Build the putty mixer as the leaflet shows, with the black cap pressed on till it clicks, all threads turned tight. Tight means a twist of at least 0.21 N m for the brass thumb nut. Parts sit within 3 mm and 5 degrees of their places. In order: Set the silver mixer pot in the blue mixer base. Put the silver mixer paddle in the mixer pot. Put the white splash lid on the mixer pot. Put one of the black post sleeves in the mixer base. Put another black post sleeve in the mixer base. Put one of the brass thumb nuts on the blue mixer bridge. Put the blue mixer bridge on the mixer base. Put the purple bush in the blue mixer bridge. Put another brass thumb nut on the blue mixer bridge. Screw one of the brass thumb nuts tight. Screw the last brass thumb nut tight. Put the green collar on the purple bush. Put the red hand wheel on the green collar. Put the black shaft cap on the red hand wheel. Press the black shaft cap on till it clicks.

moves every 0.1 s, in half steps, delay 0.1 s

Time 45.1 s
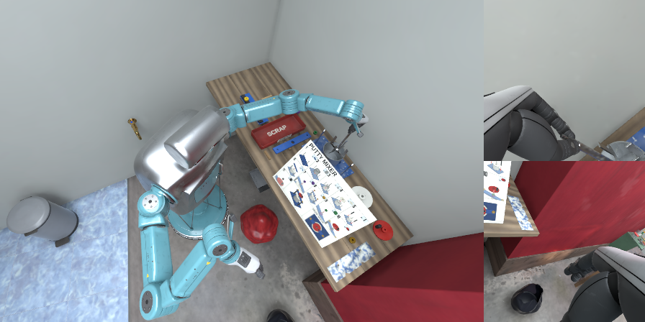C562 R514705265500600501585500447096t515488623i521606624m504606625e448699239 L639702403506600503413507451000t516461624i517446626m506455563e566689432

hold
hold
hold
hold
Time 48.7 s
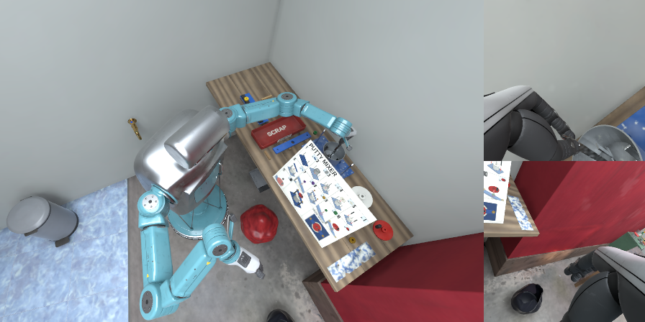C562 R514705265500600501585500447096t515488623i521606624m504606625e448699239 L641728404506600504416507447000t516461624i517446626m506455563e566701438

L498508501
L500498500
hold
hold
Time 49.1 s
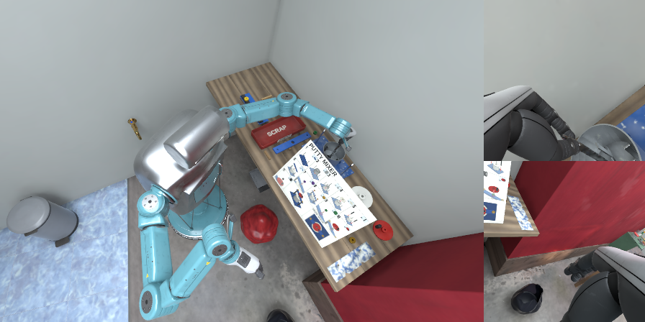C562 R514705265500600501585500447096t515488623i521606624m504606625e448699239 L641728404506600504416507447000t516461624i517446626m506455563e566702439

hold
hold
hold
Rt500502501i500498501m500498500 L498500501t504480492i503521491
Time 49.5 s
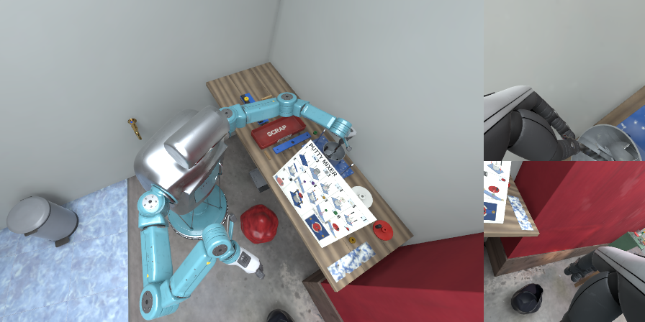C562 R514705265500600501585500447096t515488623i521606624m504606625e448699239 L641728404506600504416507447000t516461624i517446626m506455563e566702438

Rt500507501i500493501m500492500 Lt501492497i501508497
Rt500511501i500489501m500488500 Lt500501500i500499500
Rt500512501i500487500m500488500 Lt500501500i500499500
Rt500512500i500489500m500488500 Lt500501500i500498500
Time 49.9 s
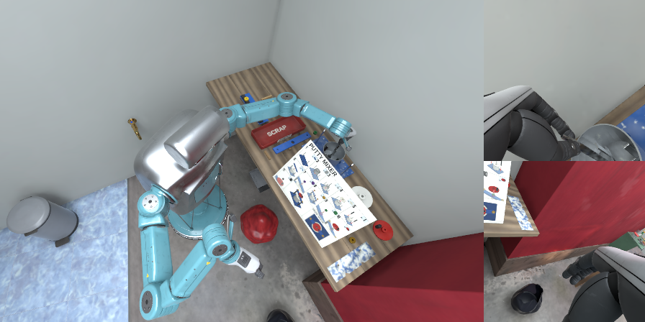C562 R514705265500600501585500447085t515497624i521596626m504597625e448699239 L641728404506600504416507447000t516463624i517444626m506455563e566702439

Rt500512500i500489500m500488500 Lt500501500i500498500
Rt500511500i500495500m500489500 Lt500504500i499494500m500500501
Rt500505500i500495500m500495500 Lt500511500i499490500m500501505
Rt500499500i500500499m500500499 Lt500512499m500501504
